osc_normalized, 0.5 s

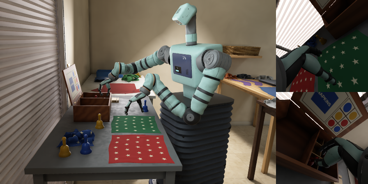R 491 -308 114, 0 0 -100, 84 -54 1, 24, tips 13 21 104, 18 58 105, 3 58 105. L 404 -2 81, 0 0 -100, -100 0 0, 81, tips 13 10 103, 18 -89 104, 3 -89 105. Base. Camera 875 1062 478, -40 -88 -24, -91 41 3

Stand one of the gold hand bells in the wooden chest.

[0.101, 0.245, 0.142, 0.001, 0.001, 0.398, 0.40, 0.000, 0.000, 0.000, 0.000, 0.000, 0.000, 0.000, 0.000, 0.000, 0.000, 0.000, 0.000, 0.000, 0.000, 0.000, -1.00, 0.000, 0.000, 0.000, 0.000, 0.000, 0.000, 0.000, 0.000, 0.000, 0.000, 0.000, 0.000]
